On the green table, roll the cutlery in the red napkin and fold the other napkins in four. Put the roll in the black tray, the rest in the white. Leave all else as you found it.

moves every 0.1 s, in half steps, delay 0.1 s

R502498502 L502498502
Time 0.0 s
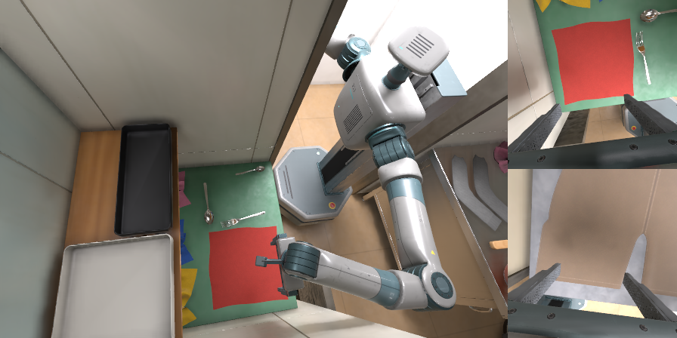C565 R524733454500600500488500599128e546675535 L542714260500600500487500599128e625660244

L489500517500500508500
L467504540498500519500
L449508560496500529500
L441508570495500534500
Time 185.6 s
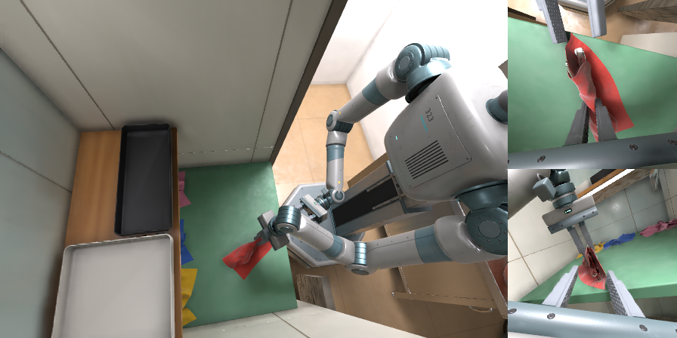C565 R558753299413501451459550576058e626727413 L532755284477597488547500412013e621724266

R460498476
R460500476
R458500476
R461500478
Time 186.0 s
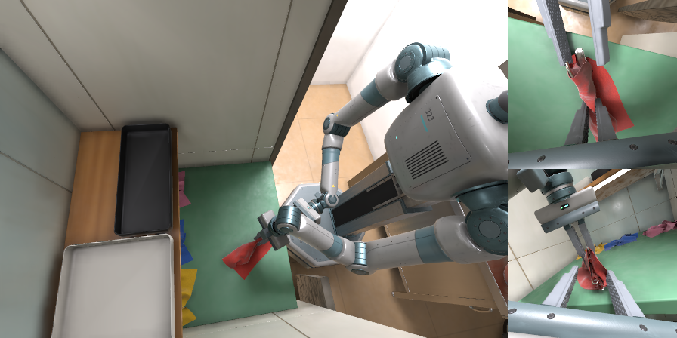C565 R550753295413501451458550576058e621727408 L532755284477597488547500412013e621724266

R474498485
R489498494
hold
hold
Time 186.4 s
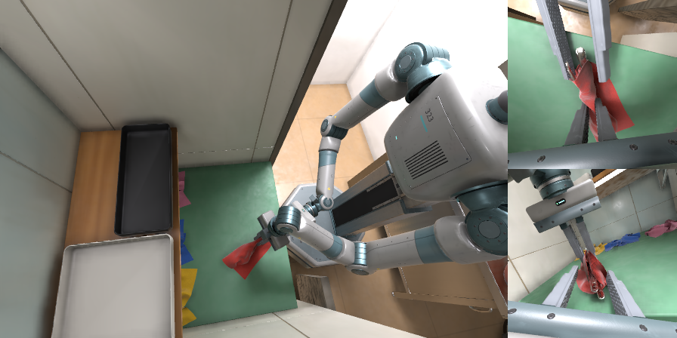C565 R545753292413501451458550576058e618727405 L532755284477597488547500412013e621724266

hold
hold
hold
hold
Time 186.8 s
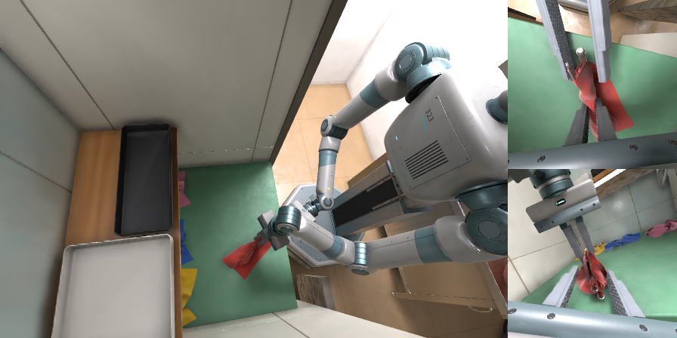C565 R545753292413502451458550576058e618727405 L532755284477597488547500412013e621724266

hold
hold
hold
hold
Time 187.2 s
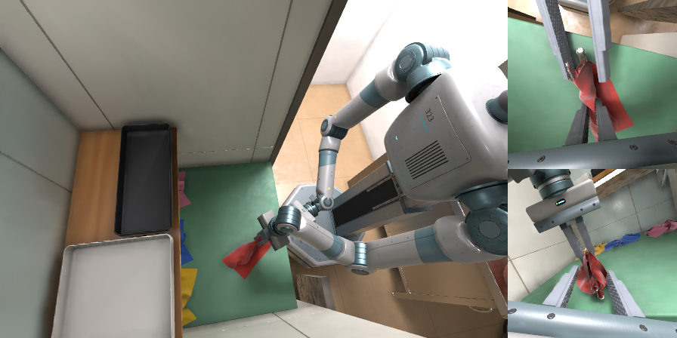C565 R546753292413502451458550576058e618727405 L532755284477597488547500412013e621724266

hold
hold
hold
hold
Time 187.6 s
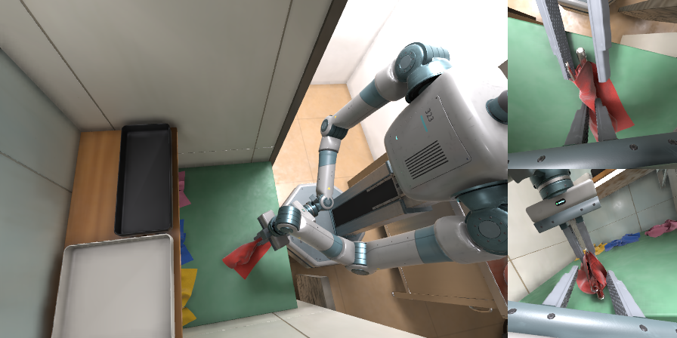C565 R546753292413502451458550576058e618727405 L532755284477597488547500412013e621724266

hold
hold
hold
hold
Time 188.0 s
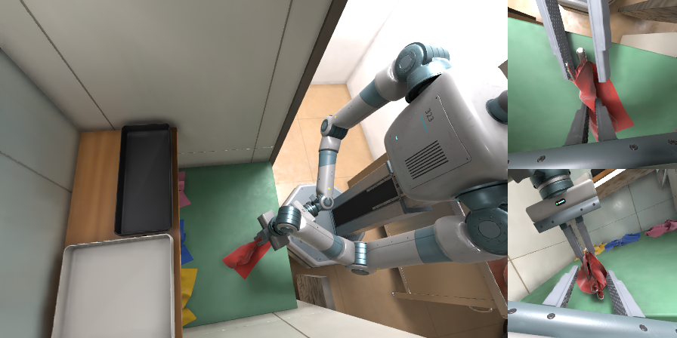C565 R546753292413502451458550576058e618727405 L532755284477597488547500412013e621724266

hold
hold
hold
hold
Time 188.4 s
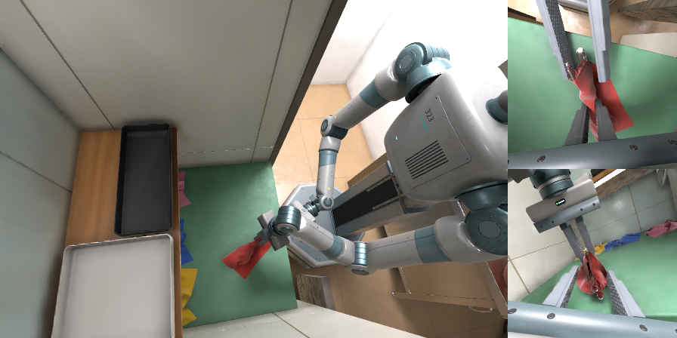C565 R546753292413502451458550576058e618727405 L532755284477597488547500412013e621724266

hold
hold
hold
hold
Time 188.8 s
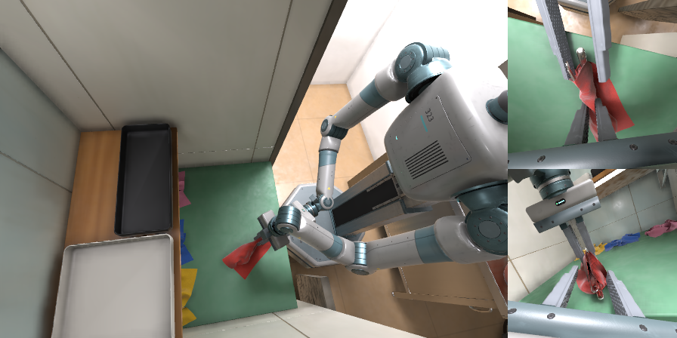C565 R546753292413502451458550576058e618727405 L532755284477597488547500412013e621724266

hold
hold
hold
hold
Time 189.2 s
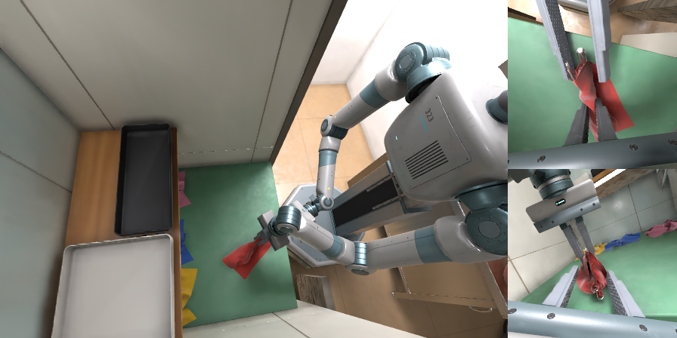C565 R546753292413502451458550576058e618727405 L532755284477597488547500412013e621724266

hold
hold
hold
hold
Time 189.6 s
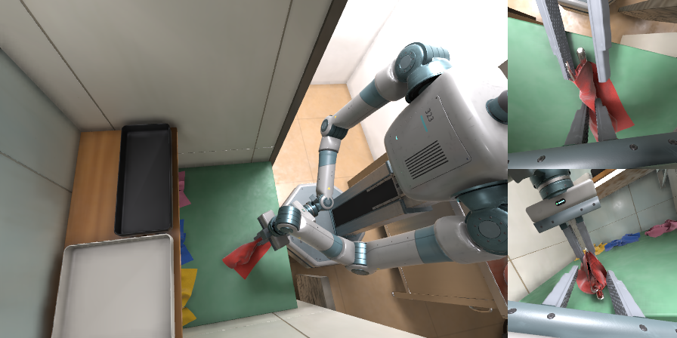C565 R546753292413502451458550576058e618727405 L532755284477597488547500412013e621724266

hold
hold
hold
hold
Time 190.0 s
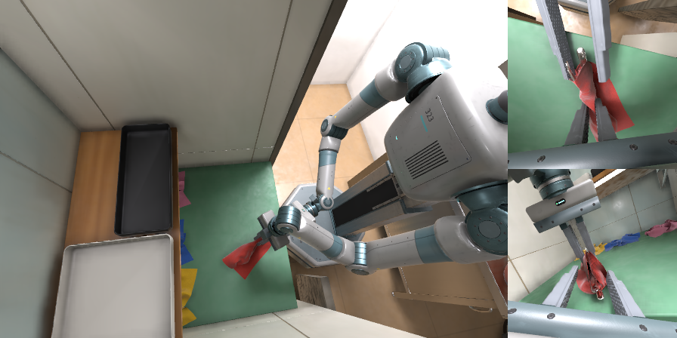C565 R546753292413502451458550576058e618727405 L532755284477597488547500412013e621724266

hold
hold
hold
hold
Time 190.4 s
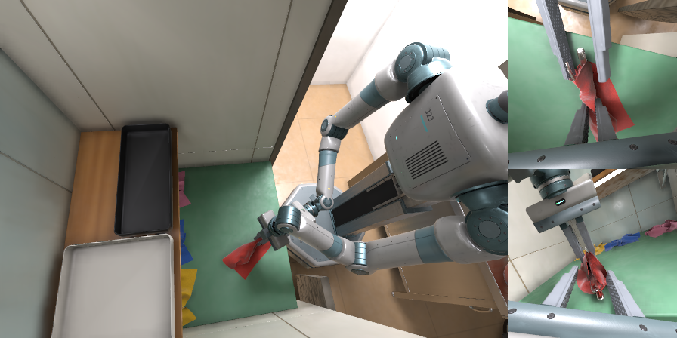C565 R546753292413502451458550576058e618727405 L532755284477597488547500412013e621724266

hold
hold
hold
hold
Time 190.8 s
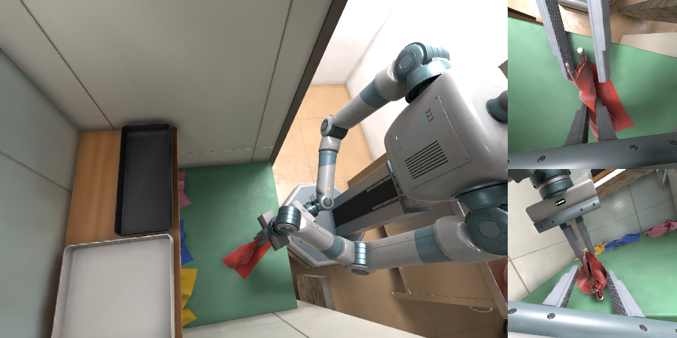C565 R546753292413502451458550576058e618727405 L532755284477597488547500412013e621724266

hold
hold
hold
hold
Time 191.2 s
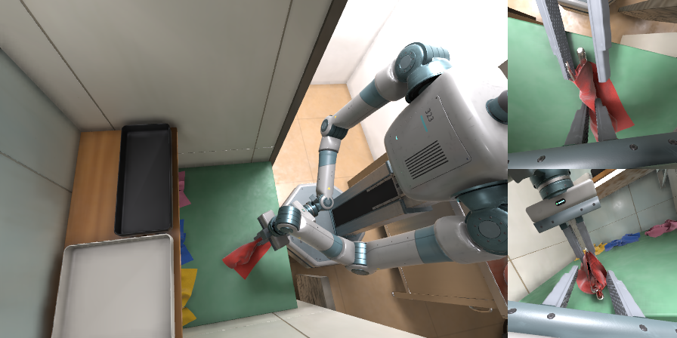C565 R546753292413502451458550576058e618727405 L532755284477597488547500412013e621724266

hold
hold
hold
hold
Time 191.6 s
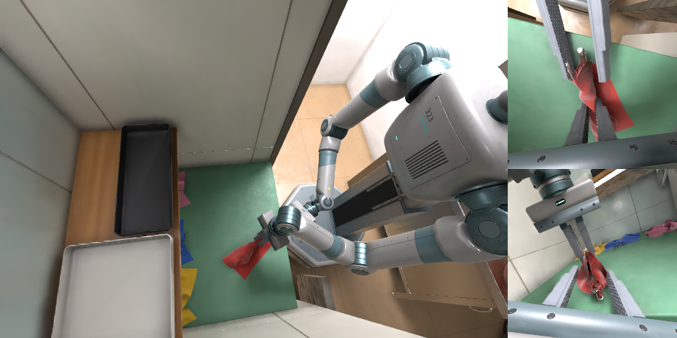C565 R546753292413502451458550576058e618727405 L532755284477597488547500412013e621724266

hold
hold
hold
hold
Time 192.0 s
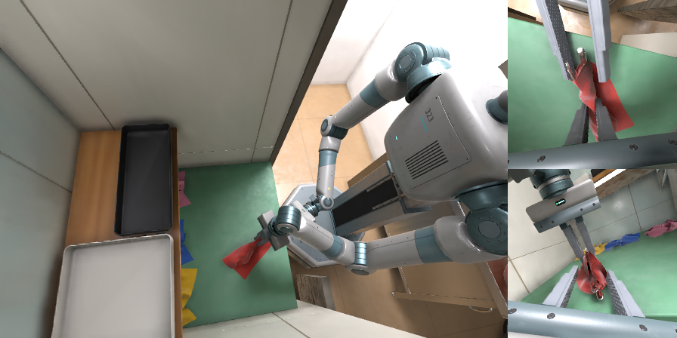C565 R546753292413502451458550576058e618727405 L532755284477597488547500412013e621724266

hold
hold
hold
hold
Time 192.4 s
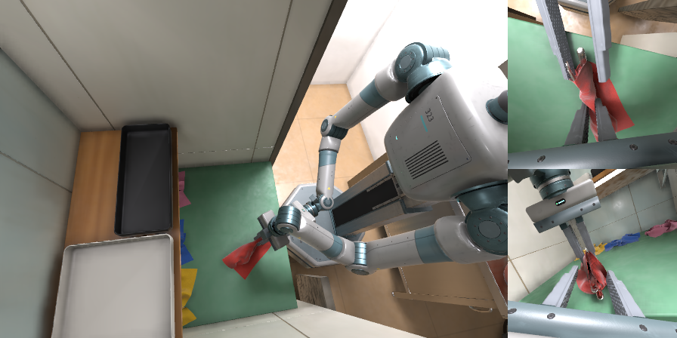C565 R546753292413502451458550576058e618727405 L532755284477597488547500412013e621724266

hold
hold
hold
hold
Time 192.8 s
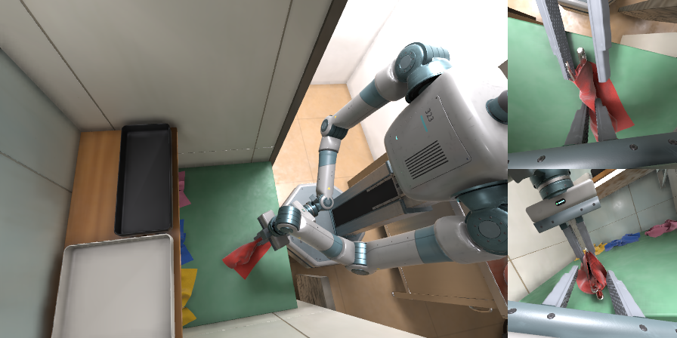C565 R546753292413502451458550576058e618727405 L532755284477597488547500412013e621724266

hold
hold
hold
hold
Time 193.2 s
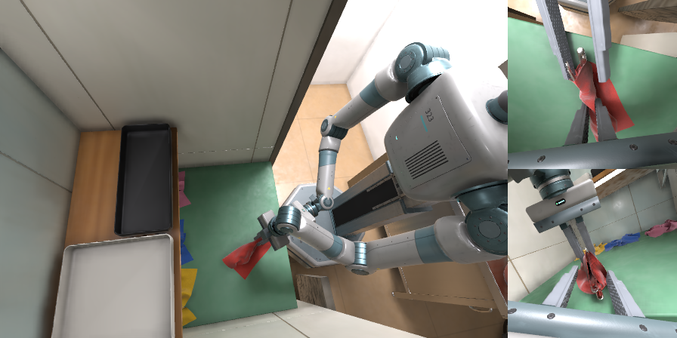C565 R546753292413502451458550576058e618727405 L532755284477597488547500412013e621724266

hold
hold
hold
R500502498505500503496
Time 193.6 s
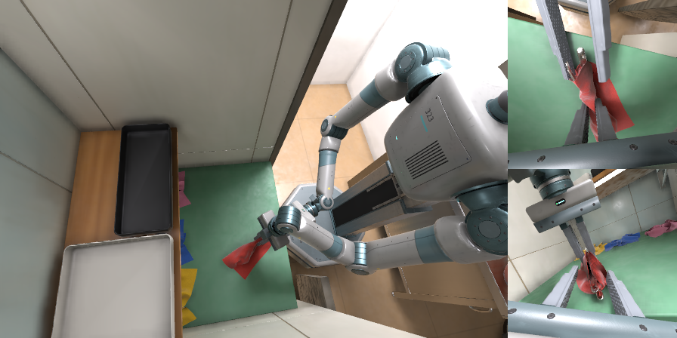C565 R546753292413502451458550576058e618727405 L532755284477597488547500412013e621724266

R498504498508498507492
R495506497510498508495
R496508499512498508494
R495508497512498510500
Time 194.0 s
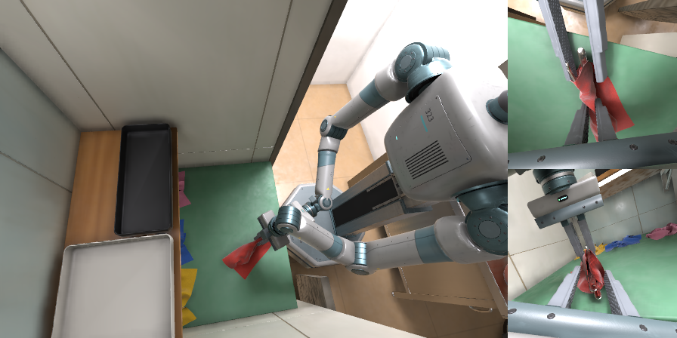C565 R545754292413501451456545578044e617727405 L532755284477597488547500412013e621724266

R496506499512498510500
R498504498
hold
hold
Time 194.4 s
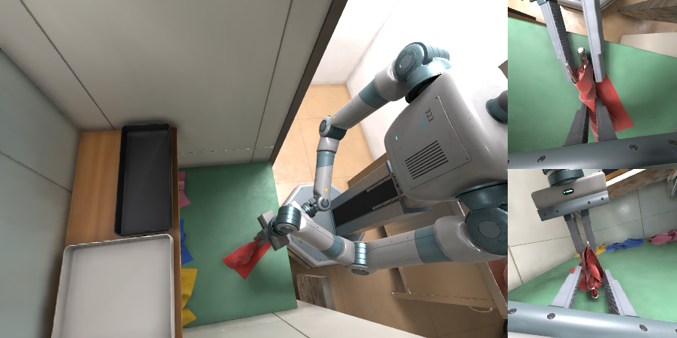C565 R544756292413500450453537580044e616726404 L532755284477597488547500412013e621724266

R500498500500500500492
hold
R502498500500500500493
hold
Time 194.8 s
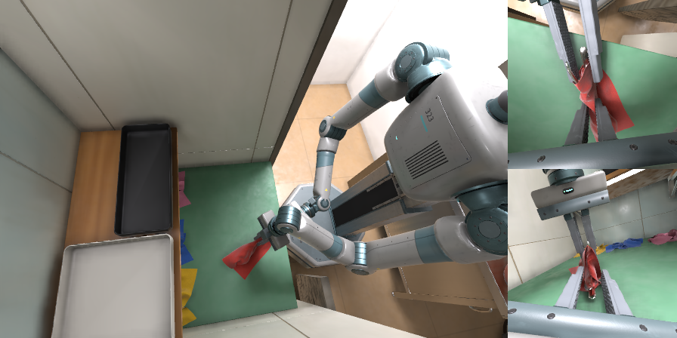C565 R544756292413500450453537580028e616726404 L532755284477597488547500412013e621724266

hold
hold
R500498502500500500492
hold
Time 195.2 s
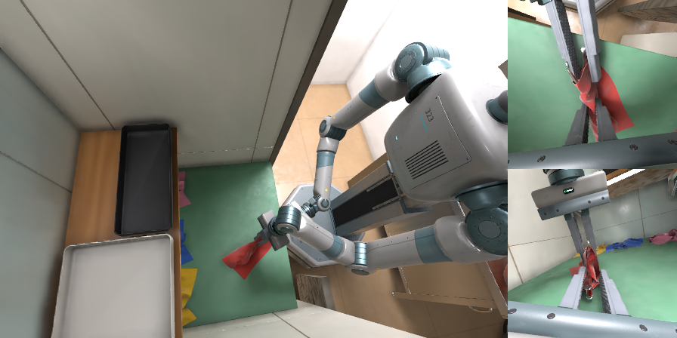C565 R544756291413500450454537580021e616727404 L532755284477597488547500412013e621724266

R500498502500500500493
R502498500
R502498500500500500494
hold
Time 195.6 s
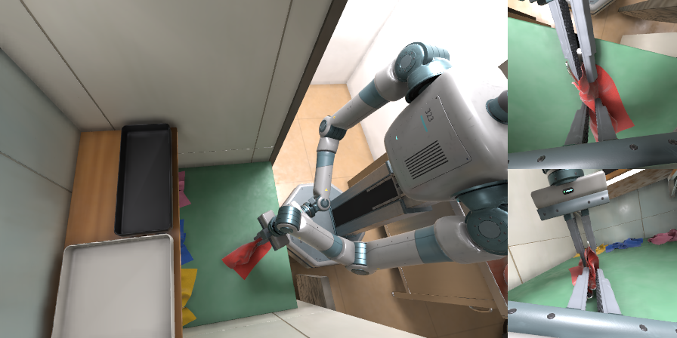C565 R544756292413500450454537580013e616726404 L532755284477597488547500412013e621724266

hold
hold
R502498500500500500495
hold
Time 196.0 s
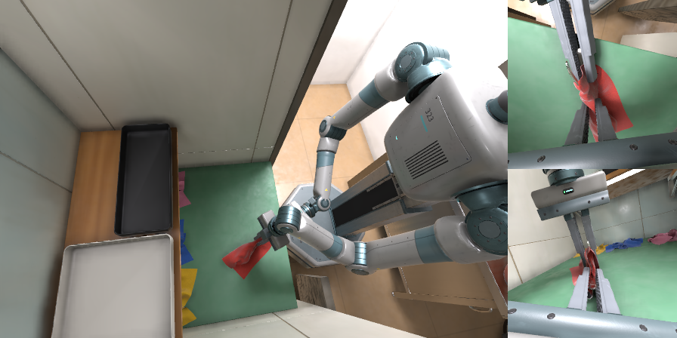C565 R544756292413500450454537580013e616727404 L532755284477597488547500412013e621724266

hold
hold
hold
hold
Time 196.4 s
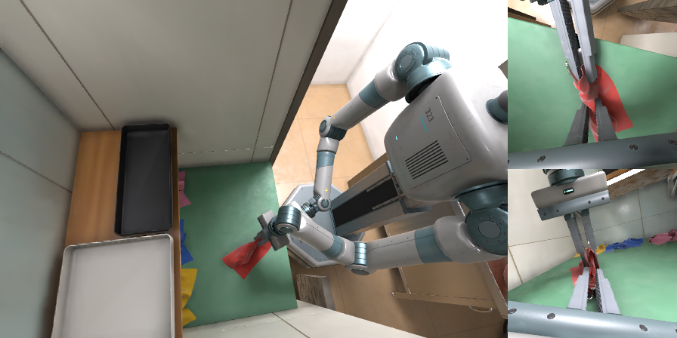C565 R544756291413500450454537580013e616727404 L532755284477597488547500412013e621724266

hold
hold
hold
hold
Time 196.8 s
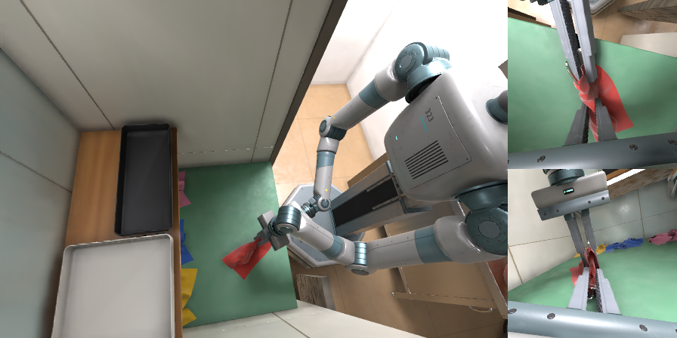C565 R544756291413500450454537580013e616727404 L532755284477597488547500412013e621724266

hold
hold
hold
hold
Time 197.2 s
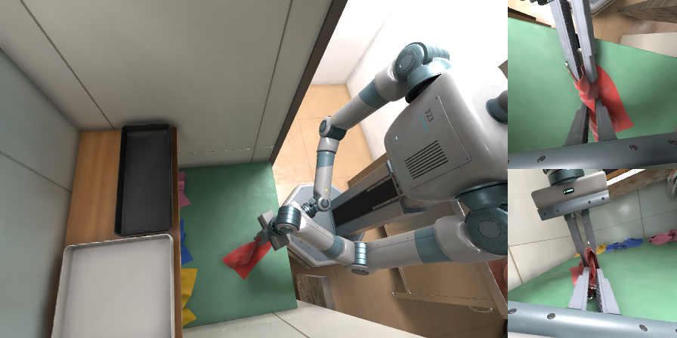C565 R544756291413500450454537580013e616727404 L532755284477597488547500412013e621724266

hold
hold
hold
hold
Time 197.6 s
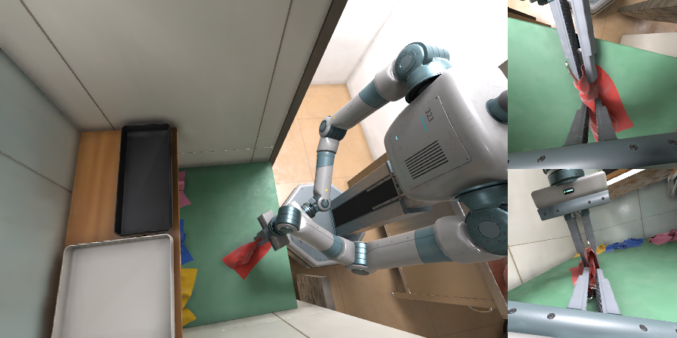C565 R544756291413500450454537580013e616727404 L532755284477597488547500412013e621724266

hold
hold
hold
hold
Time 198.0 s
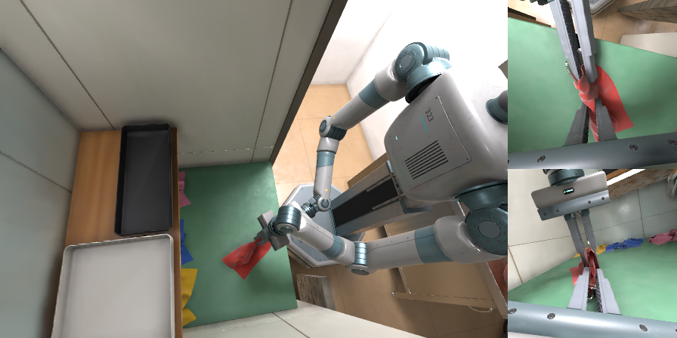C565 R544756291413500450454537580013e616727404 L532755284477597488547500412013e621724266

L502498500500500500512
hold
hold
hold
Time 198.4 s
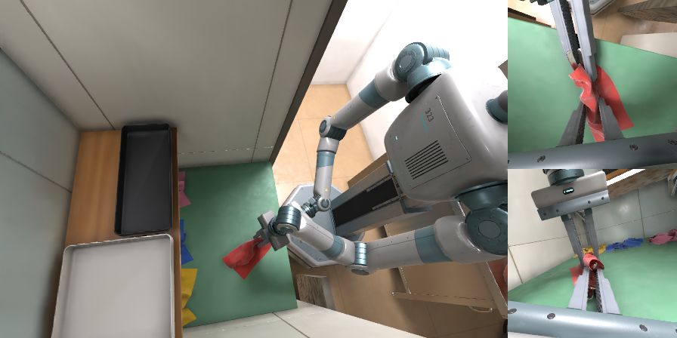C565 R544756291413500450454537580013e616727404 L532755284477597488547500412025e621724266

hold
hold
hold
hold
